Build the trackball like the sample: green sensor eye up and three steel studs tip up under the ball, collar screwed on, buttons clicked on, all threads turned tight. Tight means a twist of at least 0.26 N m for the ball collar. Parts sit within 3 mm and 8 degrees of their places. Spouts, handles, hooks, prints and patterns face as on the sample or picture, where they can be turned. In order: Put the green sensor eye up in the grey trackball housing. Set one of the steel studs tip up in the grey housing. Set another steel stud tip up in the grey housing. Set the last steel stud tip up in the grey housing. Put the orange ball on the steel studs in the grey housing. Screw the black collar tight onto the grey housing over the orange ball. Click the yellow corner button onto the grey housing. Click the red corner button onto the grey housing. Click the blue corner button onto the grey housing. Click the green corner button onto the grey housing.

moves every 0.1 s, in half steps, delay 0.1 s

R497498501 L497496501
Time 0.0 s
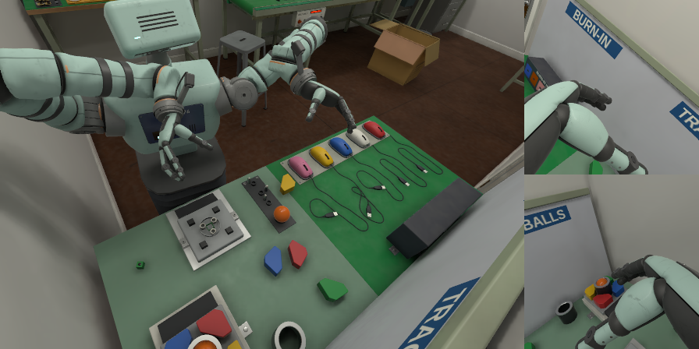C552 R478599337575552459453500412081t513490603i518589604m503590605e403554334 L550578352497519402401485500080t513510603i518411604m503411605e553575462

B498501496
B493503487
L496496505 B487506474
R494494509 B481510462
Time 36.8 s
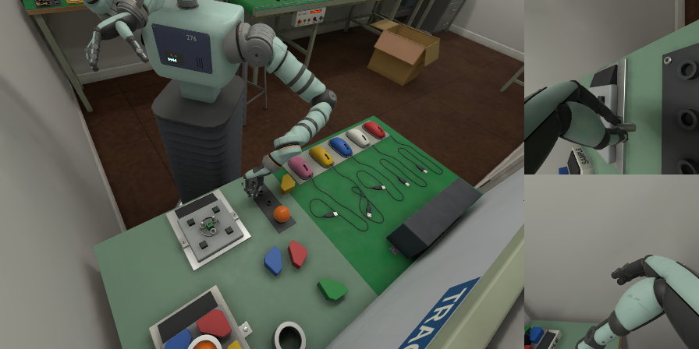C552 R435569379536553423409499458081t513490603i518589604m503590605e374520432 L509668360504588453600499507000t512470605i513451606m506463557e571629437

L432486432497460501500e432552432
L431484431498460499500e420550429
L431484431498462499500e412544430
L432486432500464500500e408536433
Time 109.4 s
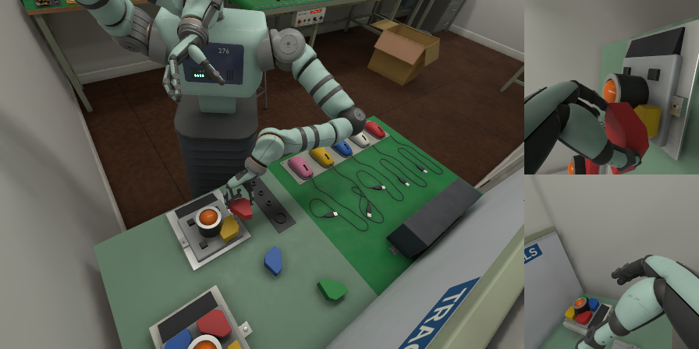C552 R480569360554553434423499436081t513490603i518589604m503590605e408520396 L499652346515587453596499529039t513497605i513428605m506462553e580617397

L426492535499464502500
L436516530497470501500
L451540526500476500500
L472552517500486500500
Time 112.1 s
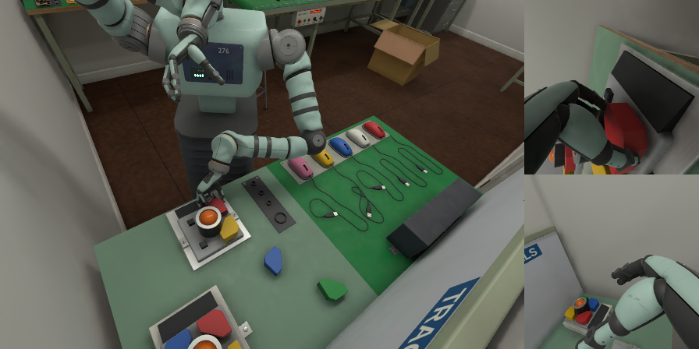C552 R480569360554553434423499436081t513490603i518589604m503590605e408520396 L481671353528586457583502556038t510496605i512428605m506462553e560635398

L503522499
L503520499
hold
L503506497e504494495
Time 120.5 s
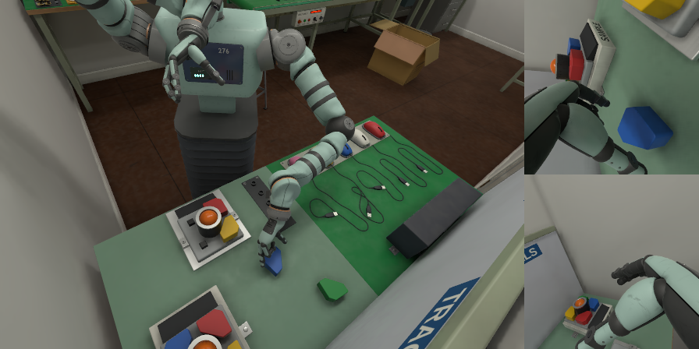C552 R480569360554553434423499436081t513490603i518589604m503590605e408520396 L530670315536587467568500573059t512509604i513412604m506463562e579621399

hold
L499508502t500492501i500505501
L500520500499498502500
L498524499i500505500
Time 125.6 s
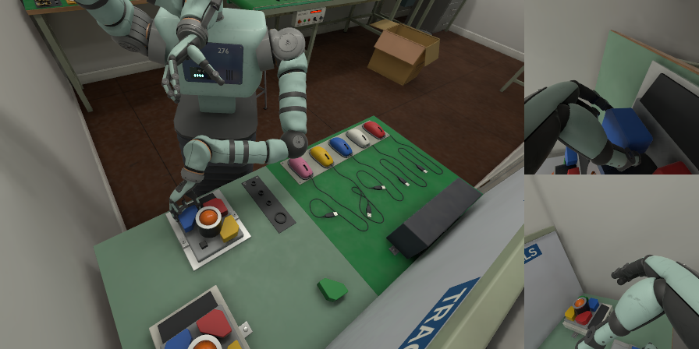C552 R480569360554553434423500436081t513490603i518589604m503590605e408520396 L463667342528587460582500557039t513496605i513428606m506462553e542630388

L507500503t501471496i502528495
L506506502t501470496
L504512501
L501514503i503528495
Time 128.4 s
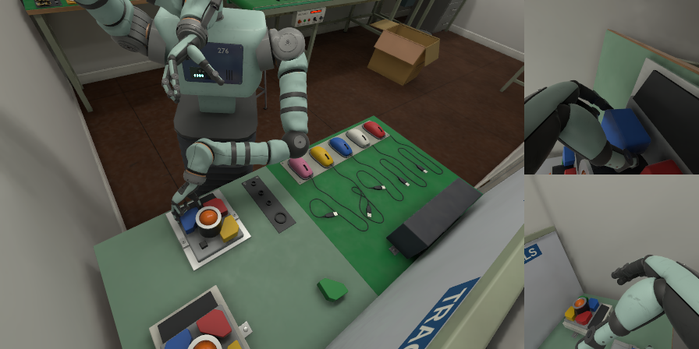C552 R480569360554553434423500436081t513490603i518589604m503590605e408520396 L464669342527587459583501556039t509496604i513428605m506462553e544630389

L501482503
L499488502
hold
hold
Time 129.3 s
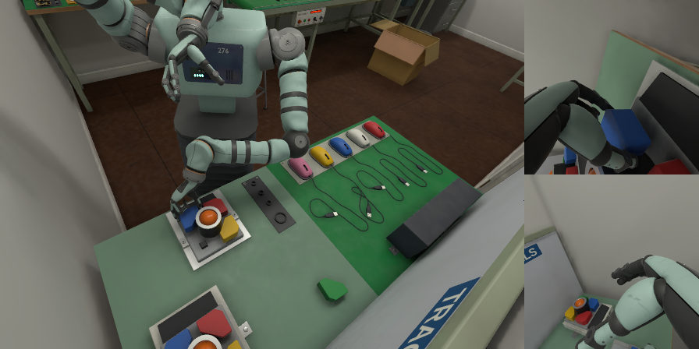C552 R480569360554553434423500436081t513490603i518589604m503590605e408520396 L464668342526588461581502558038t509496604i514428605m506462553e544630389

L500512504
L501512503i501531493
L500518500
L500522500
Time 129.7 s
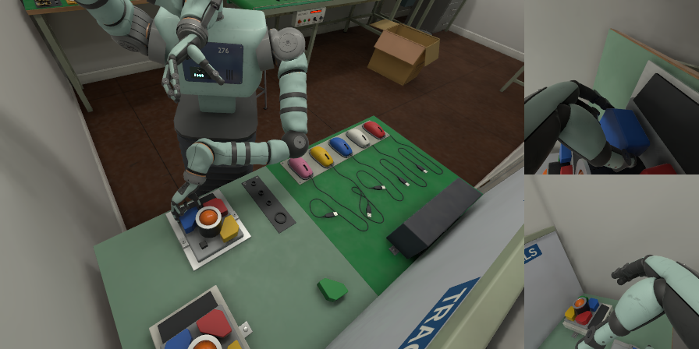C552 R480569360554553434423500436081t513490603i518589604m503590605e408520396 L464671342525589462581502559037t508495604i514428605m506462553e543632390

L501524503
L502528501t508468496
L503526499
L503522497
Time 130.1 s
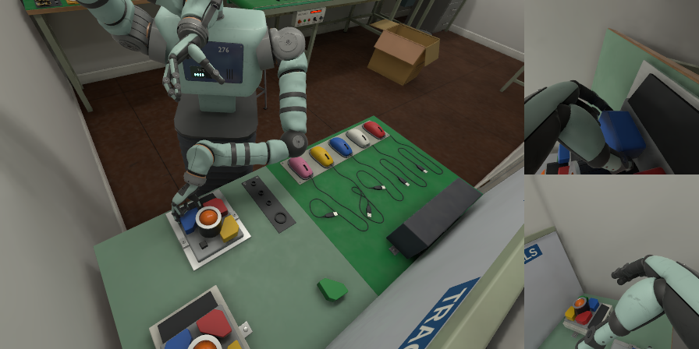C552 R480569361554552434423499436081t513490603i518589604m503590605e408520396 L464672343525588461581503559038t503496604i511429605m506462553e543632390

L503506497
L503492497
L503494499
L502496501
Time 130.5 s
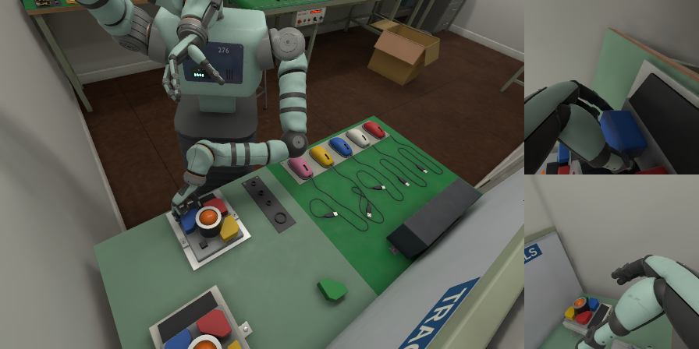C552 R480569359554553434423500436081t513490603i518589604m503590605e408520396 L464672342525589462581502559038t507496604i513429605m506462553e543632390

Lt505467495
hold
Lt504471496i502527495
L501496503t504476498i501523497
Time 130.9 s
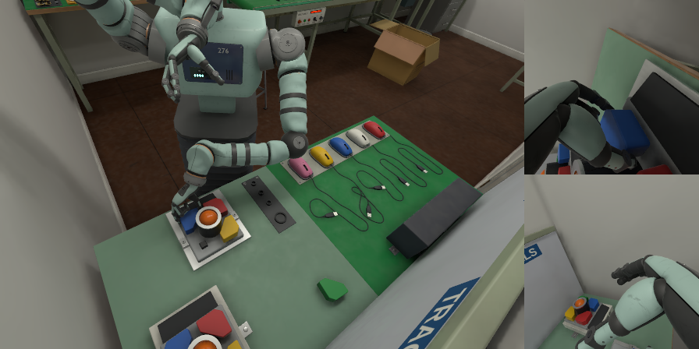C552 R480569360554553434423500436081t513490603i518589604m503590605e408520396 L464671342525589462581502559038t508496604i514429605m506462553e543632390

L501494503t503480499i500519498
Lt503483499i500517498
L499494502t502485500i500515499
Lt502486500i500514499
Lt501487500i500513499
Lt501488500i500512499
L501494503
L501492503i500511500
Lt500489500
hold
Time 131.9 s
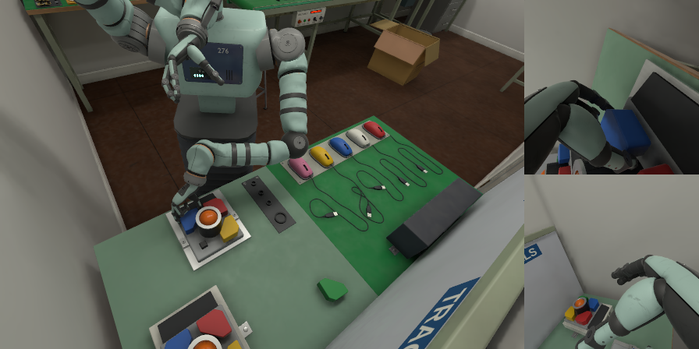C552 R480569359554553434423500436081t513490603i518589604m503590605e408520396 L464671342525589462581502558039t508497604i514428606m506462553e544632390

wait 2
L499496502t500495500i500506500
Lt500501500i500501500
L501496503501498498500i500499500
Lt500501500i500498500
L499498502500498500500t500502500i500498500
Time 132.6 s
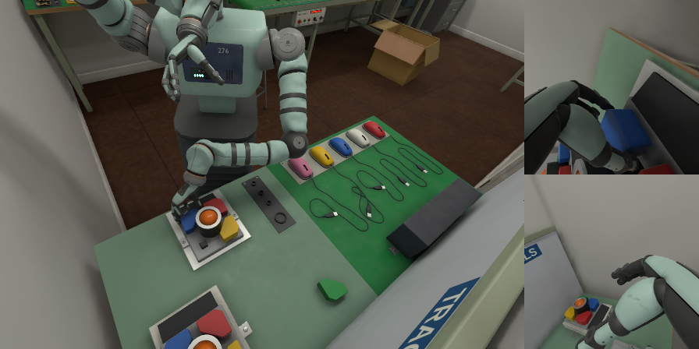C552 R480569360554553434423500436081t513490603i518589604m503590605e408520396 L464671342526589462581501559042t508499604i514426606m506462553e543632390

L499494502t500503500i500497500e500496496
L501478503e501490492
L501460503t502500500i499497500m500501504e502486490
L504440501500498500500t503500501i499497500m500501506e503480486
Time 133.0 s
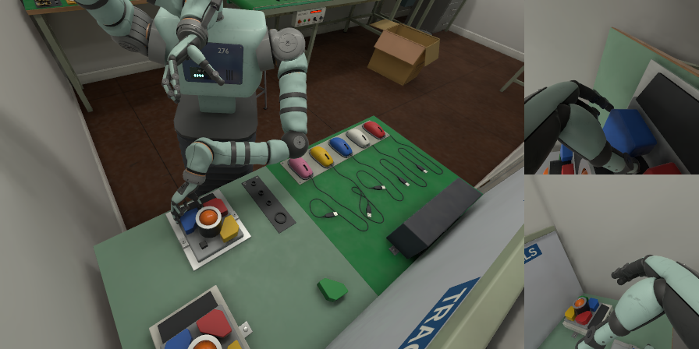C552 R480569360554553434423500436081t513490603i518589604m503590605e408520396 L464667342526589462580502560046t509501604i514423606m506462554e543630388

L512426498502496501500t503500500m500501506
L535434484503486503500m500500505
L561452471505476504500t502500500m500500504
L579476465509470506500
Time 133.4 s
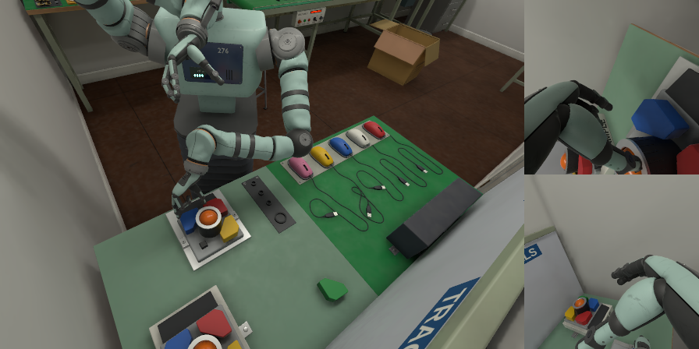C552 R480569360554553434423500436081t513490603i518589604m503590605e408520396 L472654338528590467574502567046t512501604i513421606m506463561e547626386

L587498461508466507500
L589508460505466509500
L587510459505466509500
L587510461505466509500
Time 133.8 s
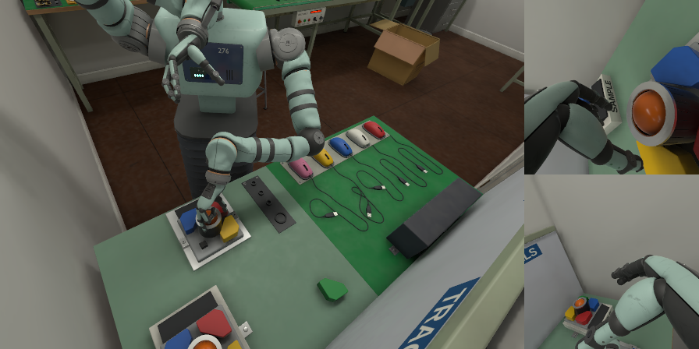C552 R480569360554553434423500436081t513490603i518589604m503590605e408520396 L491655330528594480554502584047t513501605i513421606m506463562e557626389

L587508461505466509500e535492510
L587508459505466509500
L587508459505466509500
L587510461503466510500
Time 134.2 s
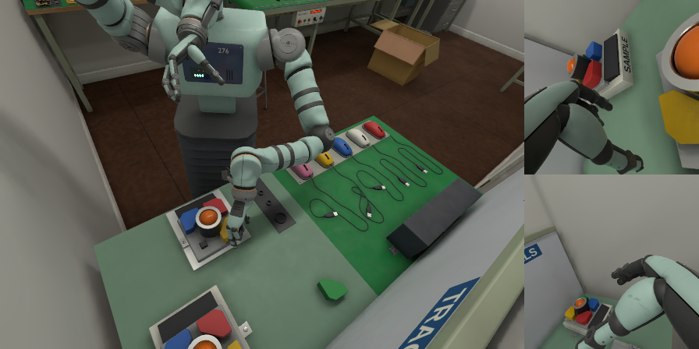C552 R480569360554553434423500436081t513490603i518589604m503590605e408520396 L510658321525596491530501595047t513501605i513421606m506463562e564625392

L587510461501466509500
L587508461501466509500
L587508461500466511500
L587508461500466511500
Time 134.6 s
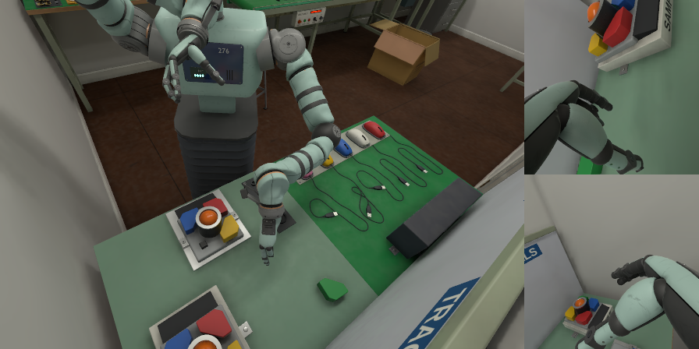C552 R480569360554553434423500436081t513490603i518589604m503590605e408520396 L530660312518598499504501600047t513501605i513421606m506463562e569624394

L587508461500466511500
L586508463498466510500
L586508463496466509500
L586508463496466509500
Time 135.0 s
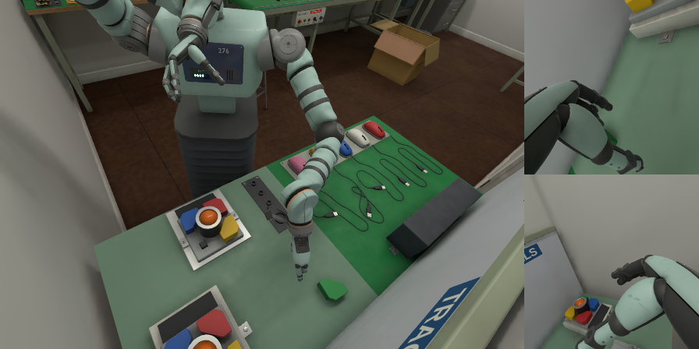C552 R480569360554553434423499436081t513490603i518589604m503590605e408520396 L549663303509600502478500598047t513501605i513421606m506463562e570622393

L586508463496466509500
L581508464494468509500
L574508467495472507500
L549514479496480505500
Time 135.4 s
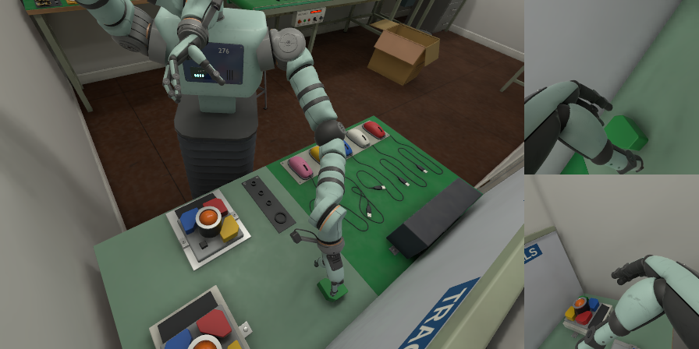C552 R480569360554553434423499436081t513490603i518589604m503590605e408520396 L567666294501600501455499589046t513501605i513421606m506463562e567618389

L523518490497490501500
L507512499498496499500
L499500502
hold
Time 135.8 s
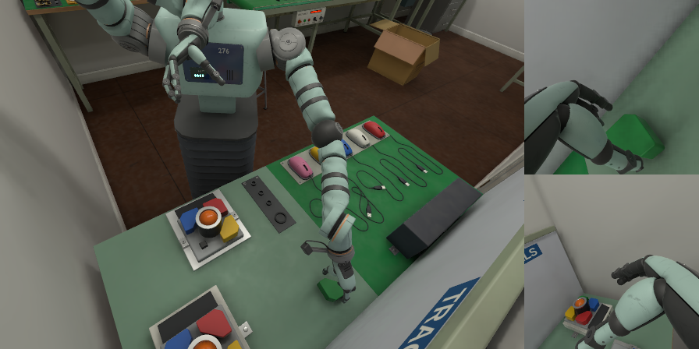C552 R480569360554553434423499436081t513490603i518589604m503590605e408520396 L571669293500600500451500587046t513501605i513421606m506463562e565617387

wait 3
L497496503
L495496502
hold
hold
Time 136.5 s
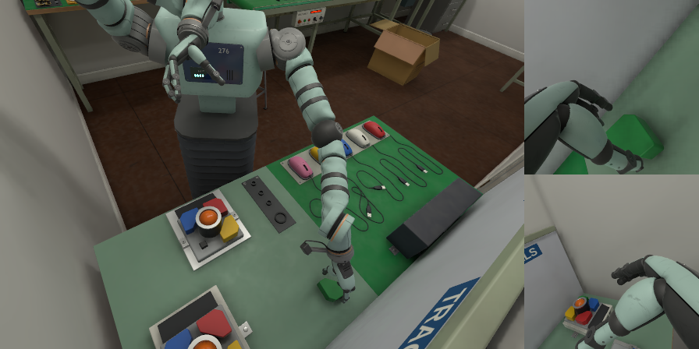C552 R480569360554553434423499436081t513490603i518589604m503590605e408520396 L570669293500600500451500587046t513501605i513421606m506463562e565617387

hold
L499506504
L499518504
L499522504
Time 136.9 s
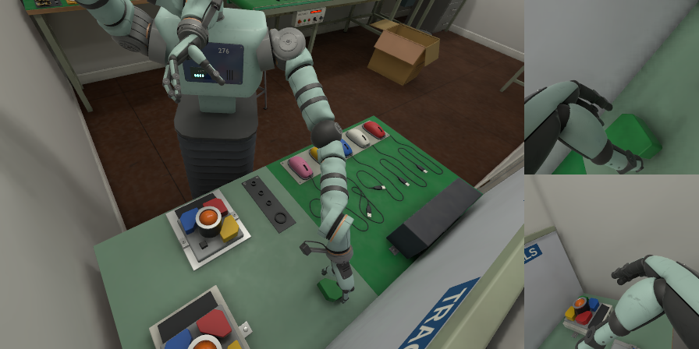C552 R480569360554553434423499436081t513490603i518589604m503590605e408520396 L571672293500600500451500587046t513501605i513421606m506463562e564617387

L497522503
L497522503500498500500
L499516504500496500500
L499506504
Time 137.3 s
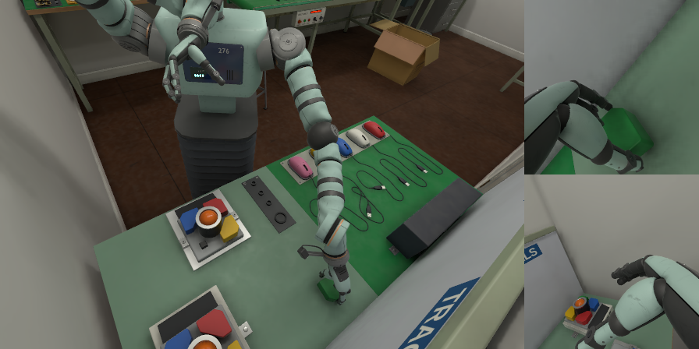C552 R480569360554553434423499436081t513490603i518589604m503590605e408520396 L571677293500600500450500586046t513501605i513421606m506463562e561618386

hold
hold
L497496503498502499500t500498500i500501500
L497496501498504499500t500496500i500503500
Lt500496500
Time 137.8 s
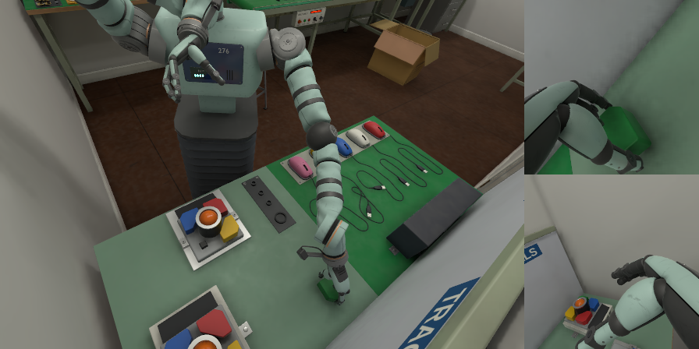C552 R480569360554553434423499436081t513490603i518589604m503590605e408520396 L570678293500600500450500587045t513500605i513421606m506463562e561619386

L499494504500502500500t500496500i500503500
Lt500496500i500503500
L499496504
Lt500499500i499500500
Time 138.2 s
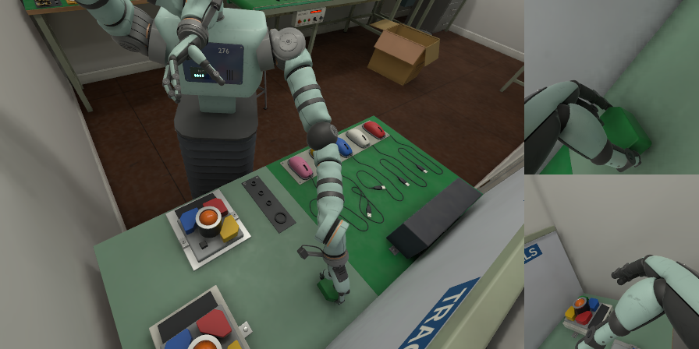C552 R480569360554553434423499436081t513490603i518589604m503590605e408520396 L571677293500600500451500587039t513496605i513424606m506463562e562619387

Lt500495500i500505500m500500499
Lt500490500i500510500m500500497
Lt501489500i501512500
Lt501487500i501512500m500500497
Li501512500m500500497
hold
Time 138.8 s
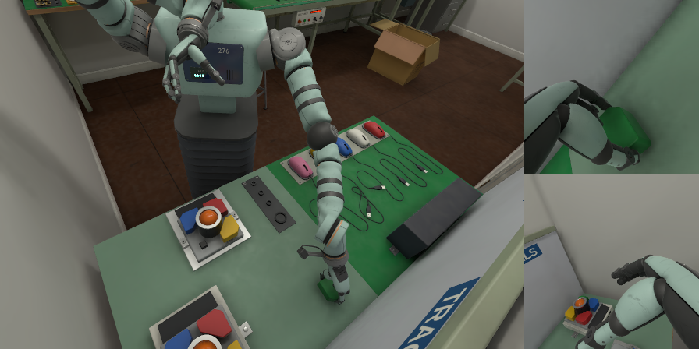C552 R480569360554553434423499436081t513490603i518589604m503590605e408520396 L571677293500600500451500587038t513495605i513426606m506463559e562619387

Lm500500497
hold
L497494503
L497480503t500488499m500500498
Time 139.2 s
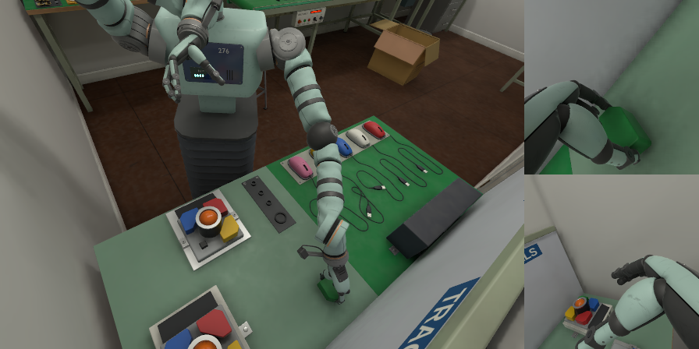C552 R480569360554553434423499436081t513490603i518589604m503590605e408520396 L570677293500600500451500587037t513495605i513426606m506463555e562619387

L494466504
L472462510e519498507
L445464519500498500500m500499499
L421470525
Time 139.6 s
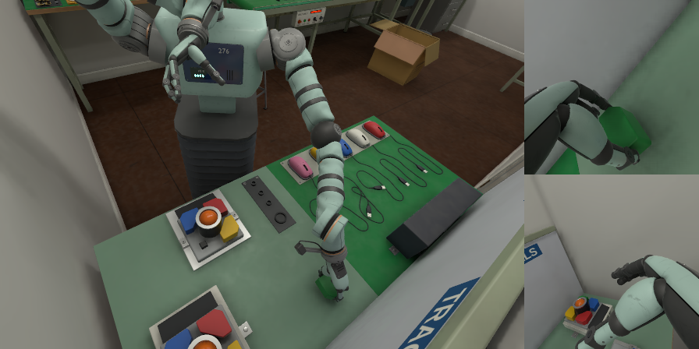C552 R480569360554553434423499436081t513490603i518589604m503590605e408520396 L564671295500600500451500587037t513495604i513426606m506463554e566619389

L405474527500498500500
L399478531500496500500
L398476530
L398476528502498501500
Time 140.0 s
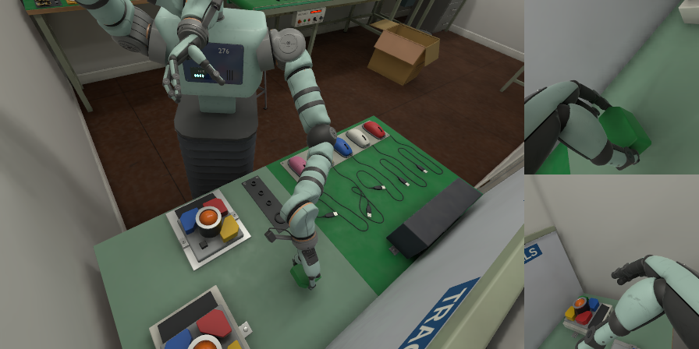C552 R480569360554553434423499436081t513490603i518589604m503590605e408520396 L543666301500600499449501586038t512495604i513426606m506462553e562625390

L400478529502498501500e457510489
L400478529500498500500e454508490
L400476529500496500500e446510489
L400478529
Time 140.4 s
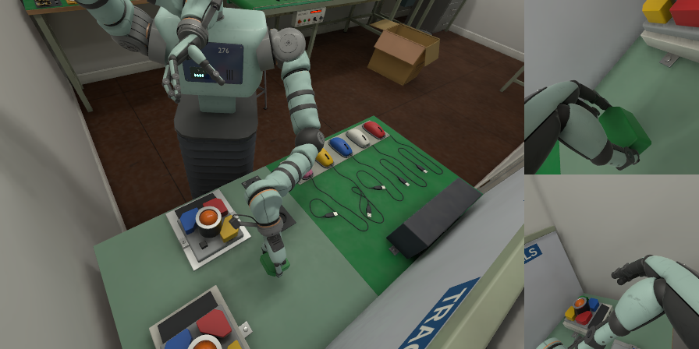C552 R480569360554553434423500436081t513490603i518589604m503590605e408520396 L522662307500600499447501585038t512494604i513426606m506462553e551627388

L400478529502498501500
L402476530
L402476530500498500500
L403478528500496500500e428494493
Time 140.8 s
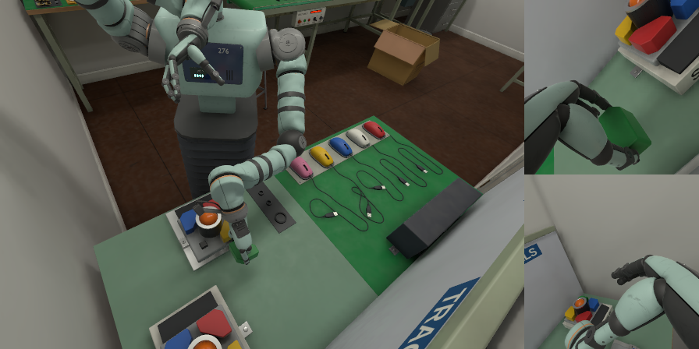C552 R480569360554553434423500436081t513490603i518589604m503590605e408520396 L500657313500600500446500584038t512494604i513426606m506462553e536629387

L403480528e427488494
L407490528500498500500e429488500
L417504525e442484499
L443528518e469486496
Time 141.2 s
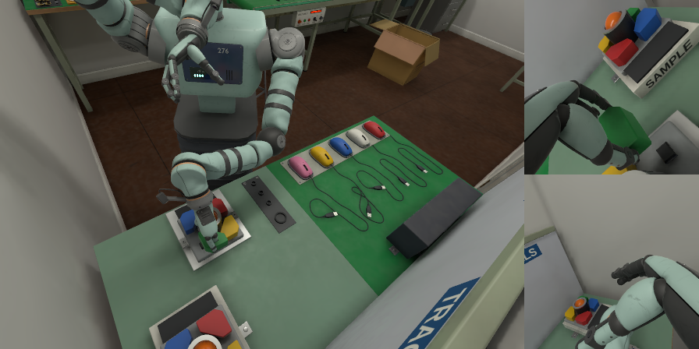C552 R480569360554553434423500436081t513490603i518589604m503590605e408520396 L479656318500600500444500583038t512494604i513426606m506462553e521627387

L470548512e487494499
L489546506e495502502
L499534504e499504502
L503518503
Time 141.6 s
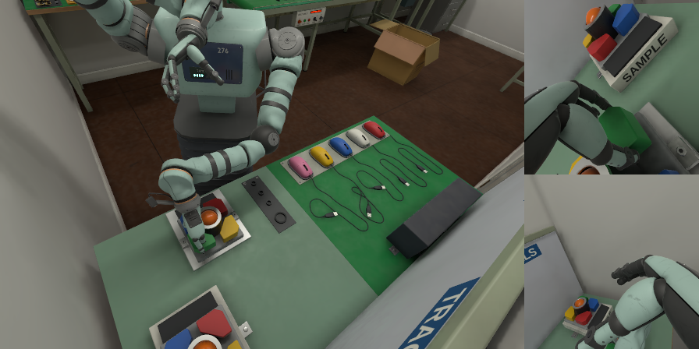C552 R480569359554553434423500436081t513490603i518589604m503590605e408520396 L475666319500600500444500583038t512494604i513426606m506462553e519626387

hold
L501496503500498500500
hold
hold
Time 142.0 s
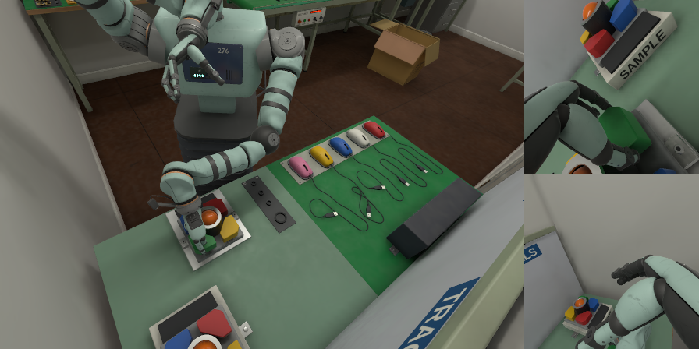C552 R480569360554553434423500436081t513490603i518589604m503590605e408520396 L475667320500600500444500583038t512494604i513426606m506462553e519627387

hold
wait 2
L504496501
hold
hold
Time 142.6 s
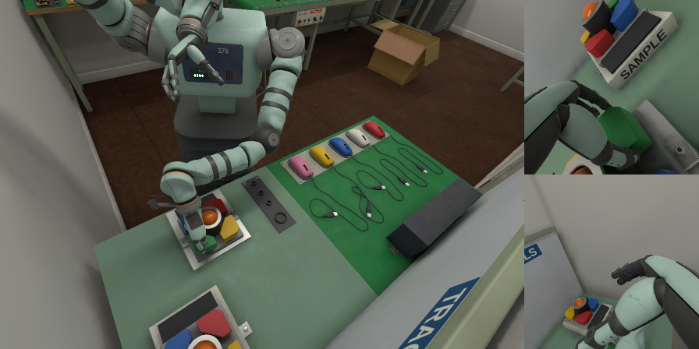C552 R480569360554553434423500436081t513490603i518589604m503590605e408520396 L475667319500600500444500583038t512494604i513426606m506462553e520627387

L501498503
hold
L502498505t502480498i501521498
L500498511499500497500t503470495i502530495
L500504511i502531495
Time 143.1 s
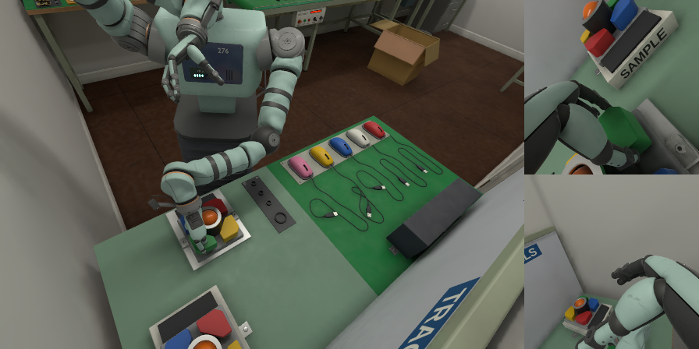C552 R480569359554553434423500436081t513490603i518589604m503590605e408520396 L476667320501600500444501583037t513494604i513426605m506462553e520627388

L501510507t502468494i502531494
L501512503
L501512503
L501514503
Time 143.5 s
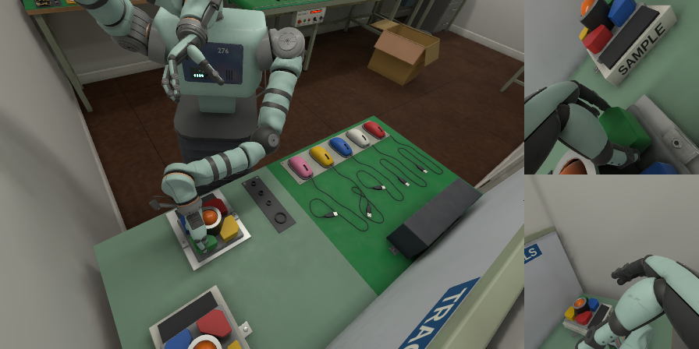C552 R480569360554553434423500436081t513490603i518589604m503590605e408520396 L476670321501600500444501583037t513494605i511426605m506462553e520628388

L501518503
L503522503
L503528503e501498496
L504530501e504496495
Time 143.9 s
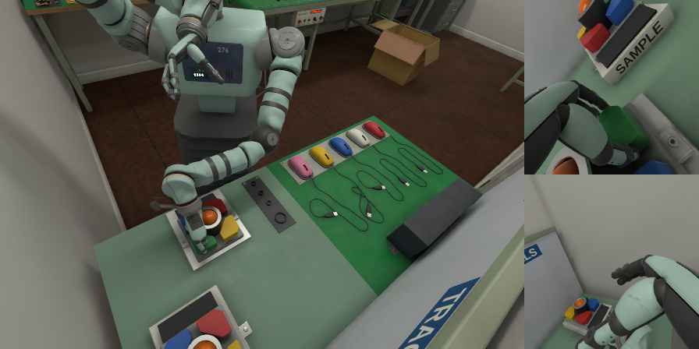C552 R480569361554552434423499436081t513490603i518589604m503590605e408520396 L475671321501600499444502583036t514492604i511425605m506462553e520627388

Le503498497
L504518501
L504502501
L504494501
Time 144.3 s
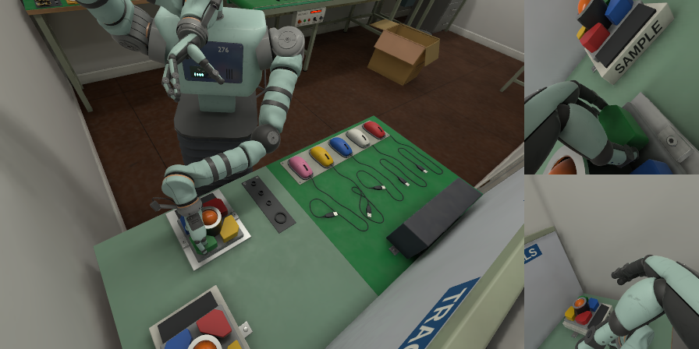C552 R480569360554553434423500436081t513490603i518589604m503590605e408520396 L475671321501600499444501583036t513492604i511425605m506462553e520627387

L504496501
hold
hold
hold
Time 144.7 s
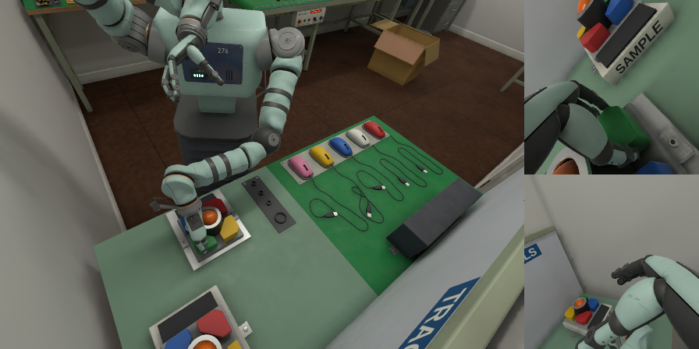C552 R480569360554553434423500436081t513490603i518589604m503590605e408520396 L475671321502600500444501583036t513493605i511426605m506462553e520627387

L503496503t501475496i503526497m500500499
L503494503t501479498i503521499
Lt500482498i502518499
Lt499484499i501516500
L501494503t499486499i501514500
